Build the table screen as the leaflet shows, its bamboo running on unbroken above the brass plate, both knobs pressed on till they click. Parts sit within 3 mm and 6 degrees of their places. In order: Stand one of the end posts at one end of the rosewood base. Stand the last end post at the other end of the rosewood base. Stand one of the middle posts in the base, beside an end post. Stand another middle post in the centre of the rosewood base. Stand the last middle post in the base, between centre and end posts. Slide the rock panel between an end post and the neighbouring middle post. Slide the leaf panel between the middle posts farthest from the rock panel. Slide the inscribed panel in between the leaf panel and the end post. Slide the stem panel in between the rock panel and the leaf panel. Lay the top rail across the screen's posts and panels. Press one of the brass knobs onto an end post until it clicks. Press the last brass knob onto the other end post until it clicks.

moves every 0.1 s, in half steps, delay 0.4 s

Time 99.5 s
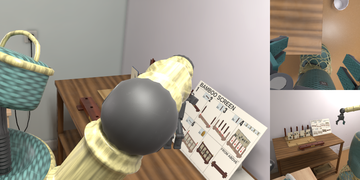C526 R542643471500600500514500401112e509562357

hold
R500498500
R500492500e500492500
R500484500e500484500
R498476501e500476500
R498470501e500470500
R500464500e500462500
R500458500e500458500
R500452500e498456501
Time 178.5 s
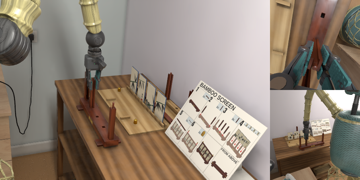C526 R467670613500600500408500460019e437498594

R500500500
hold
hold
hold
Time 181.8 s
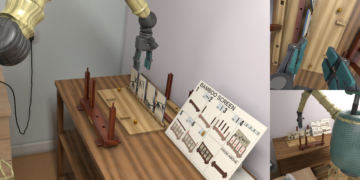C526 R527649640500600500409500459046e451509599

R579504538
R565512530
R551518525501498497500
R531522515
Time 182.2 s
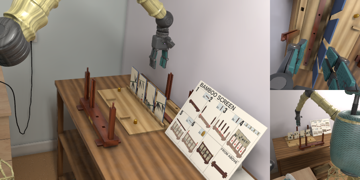C526 R548648650500600500409500459046e463521602

R513522508
R503514503
hold
hold
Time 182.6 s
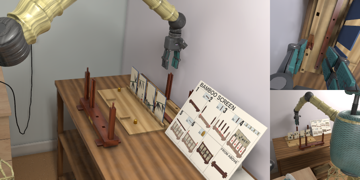C526 R563651657500600500409500458046e473534604

hold
hold
R500522500
R500544500500502500485
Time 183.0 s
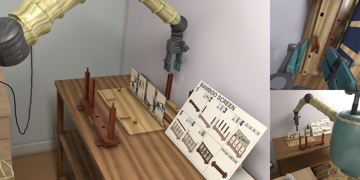C526 R566655658501600500409501458046e475538604

R499560498
R498562501
R497550499
R497532499
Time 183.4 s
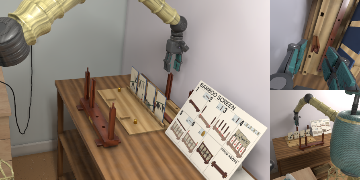C526 R565656658501600500409501458046e475539605

R497514499
hold
hold
R500496500500500500469
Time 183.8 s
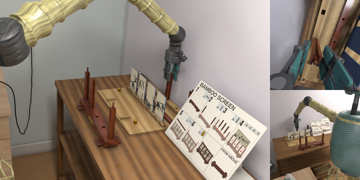C526 R566669658501600500409501459031e477546607

hold
hold
hold
hold
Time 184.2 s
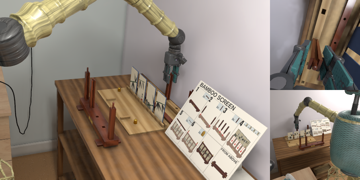C526 R565671658501600500409501459031e478547607

hold
R498484501
R498468501
R497444499
R495424498
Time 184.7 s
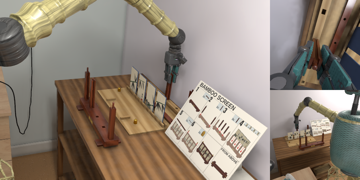C526 R566671658501600500409501459019e478548607

R492404496
R487394492
R475392483
R464398474
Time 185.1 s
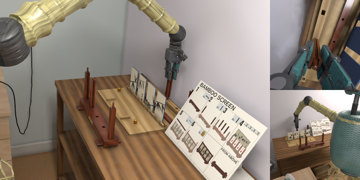C526 R566665658501600500409501459019e477543606

R446414461
R432430450
R418454441
R412474435
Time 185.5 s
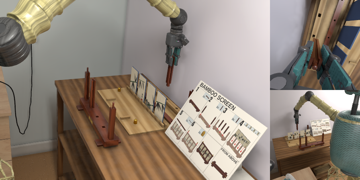C526 R563643656501600501409501459019e471528602

R411496433
R411510431
R411520433
R409524434
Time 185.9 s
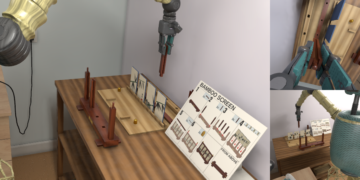C526 R549628645501600501409502459019e458509595

R409524434
R409524434
R411524433
R413524433
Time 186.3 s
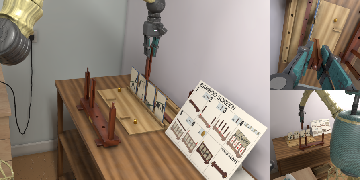C526 R530629631501600501409502459019e446496588

R414524435500502500500
R412524435
R411524433
R414526435
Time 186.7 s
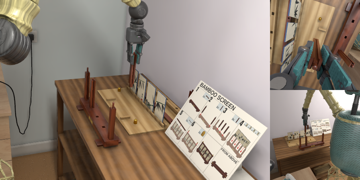C526 R511635616501600501409501459019e437488582

R423532442
R437536452
R457538468
R477534483
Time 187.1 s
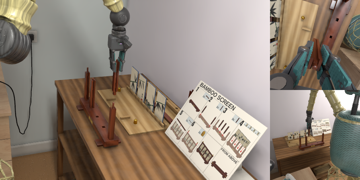C526 R492641601502600501408502460019e431482575

R491520493
R497506499
hold
R498498501
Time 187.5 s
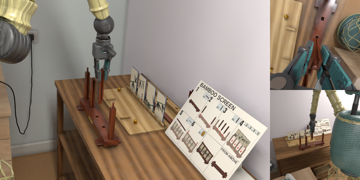C526 R478648591502600501408502460019e433481572

R498502501
R499518503
R499534503
R499544503
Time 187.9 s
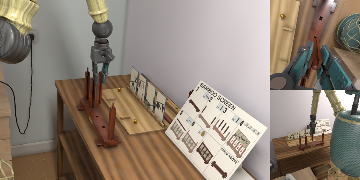C526 R477651590501600501408501460019e436482572

R499546503
R498538501
R498528501
R498522501
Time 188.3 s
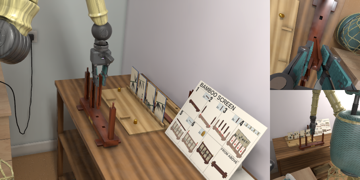C526 R476655591501600500408501460019e440484574

R498518501
R498516501
R498516501
R500516500
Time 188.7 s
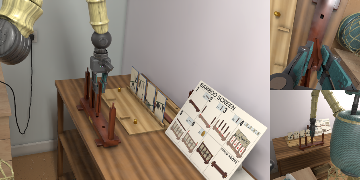C526 R476664591501600500408501460019e449490578

R500514500
R498508501
hold
R497502499
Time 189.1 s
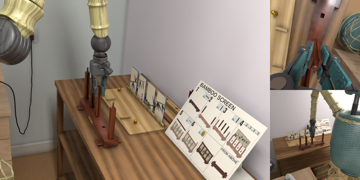C526 R476668591501600500408501460019e453493579

hold
R500500500500500500500
hold
hold
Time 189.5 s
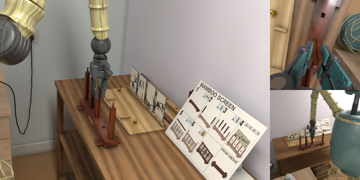C526 R476670591502600500408502460019e455494580

hold
R500500500500500500515
hold
hold
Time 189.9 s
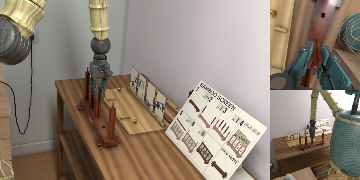C526 R476670591502600501408502460019e455494580

hold
hold
hold
hold
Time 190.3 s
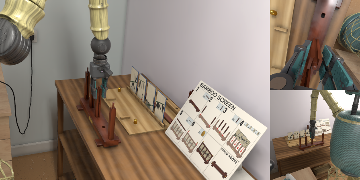C526 R476670591502600501408502460035e455494580

hold
hold
R498476501500500500512
R500450500
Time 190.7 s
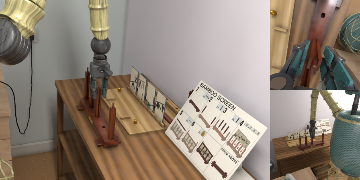C526 R476670591502600501408502460034e455494580

R503422501500498500500
R515406506
R546418522498494501500
R576444537498492501500
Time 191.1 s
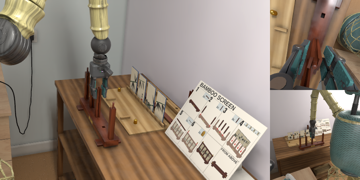C526 R477668591502600501408502460039e453493579

R597462547498492501500
R601470548500490500500
R597470547500490500500
R593470544500492500500e537518510
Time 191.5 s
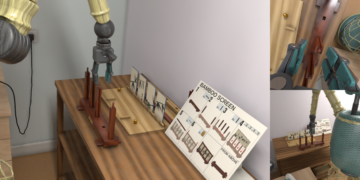C526 R481650593501600501409502458046e436483574

R589478543500492500500
R581492538500492500500
R556510527
R529520515501496497500
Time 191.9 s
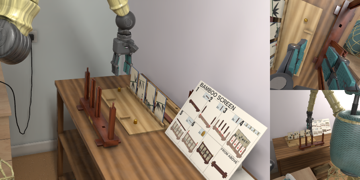C526 R502642603500600500413500451046e439486577

R511514507
hold
R497500499
hold
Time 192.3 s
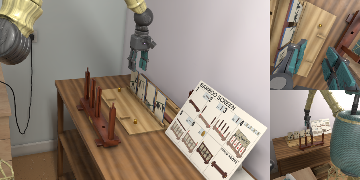C526 R519640611499600500415499447046e448491580

R498500501 B500500499
B500500489
B500500472
R502500495 B500500457
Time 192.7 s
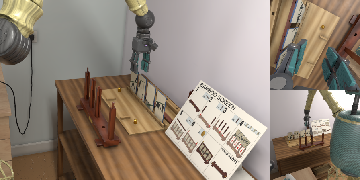C526 R521642612501600500416501446046e450492581

R504500492 B500500452
B500500458
B500500473
R494498506
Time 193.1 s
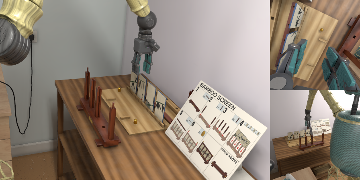C526 R524642606501600500414501449046e452493577

R494498508
hold
hold
hold
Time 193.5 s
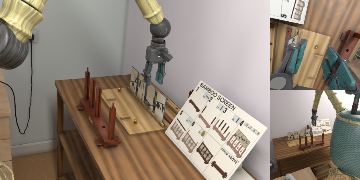C526 R536643582500600501408501460046e461492563

R518502511
R542504524
R567508536
R587510544
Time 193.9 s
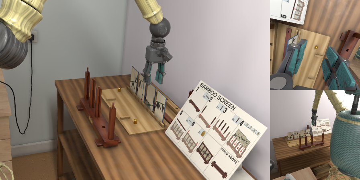C526 R536642583501600500408501460046e461493564

R594512546500498500500
R594510546
R593510548
R593510548
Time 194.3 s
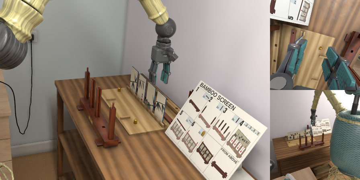C526 R544643588501600500408501460046e465497567

R587512544
R581514540
R567520534
R552524527501498497500
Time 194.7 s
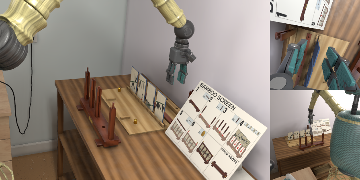C526 R565646598500600499409500459046e477511572

R531526517
R515524507
R505514502
R498502501502500499500
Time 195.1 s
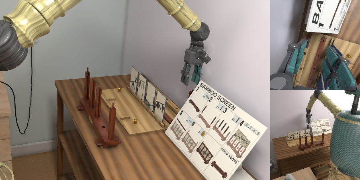C526 R583649607500600499409499459046e487525576

R496498501
hold
R500502500
R500520500
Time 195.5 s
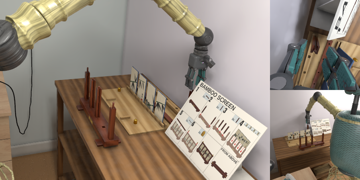C526 R588655609500600499409500458046e491532577

R497542499500500500485
R497558499
R500562500
R500550500
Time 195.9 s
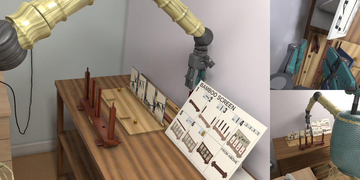C526 R588655609500600500409500458046e491532576

R498532501
R496518499500500500469
hold
hold
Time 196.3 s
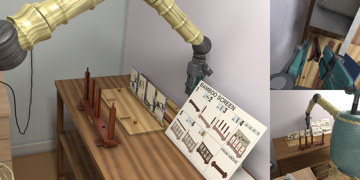C526 R588666609500600500409500458031e494539578

hold
hold
hold
hold
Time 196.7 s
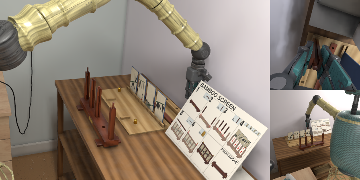C526 R588671609500600500409500458019e495542579

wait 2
R499496498
hold
R497498499
hold
R498498501
R498490501
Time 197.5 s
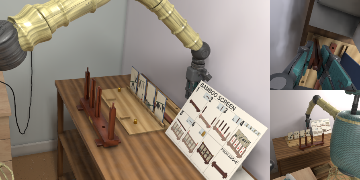C526 R588671609500600500409500458019e495542579

R498478501
R497458499
R497438499
R487422492
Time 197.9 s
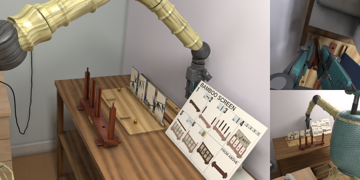C526 R588671609500600500409500458019e495542579

R468414480
R446422466
R425442456
R416466447
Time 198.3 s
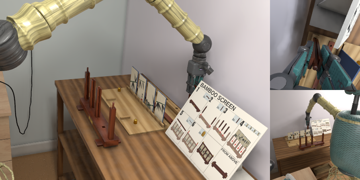C526 R587660609501600500409500458019e493536577

R413482443
R408492443
R406498444
R405498446
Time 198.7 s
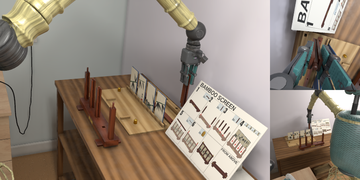C526 R575646601501600501409501458019e484518573

R402498449
R400500454
R400500461
R399500465499502503500
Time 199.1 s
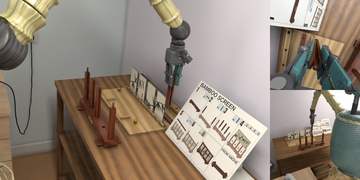C526 R555645588501600500409501458019e473504567

R396500468
R395500473
R395498477500500500500e453466480
R394498480e452466478
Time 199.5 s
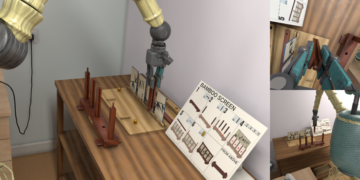C526 R534645579501600500409501459019e463493562

R394500480
R400504482
R410512485
R432522488
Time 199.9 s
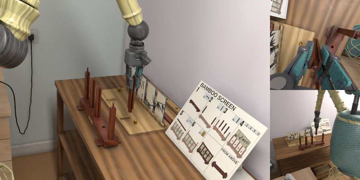C526 R511645573501600500409501459019e452485558

R459530493
R480526496
hold
R498500501500502500500
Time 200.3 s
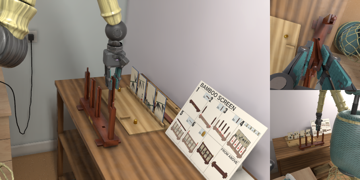C526 R490647569501600500409501459019e443480555

R498498501
hold
hold
hold
